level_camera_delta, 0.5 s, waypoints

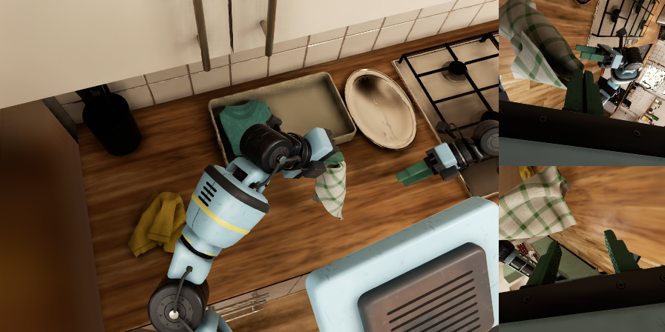R 390 882 376, -78 57 -24, 55 82 15, 58. L 184 724 355, 73 64 23, 61 -77 20, 2. Base. Camera 1944, 0 91 42, 100 -1 0

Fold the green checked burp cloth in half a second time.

R494504505517485513500 L495496492511509503498 B500500500
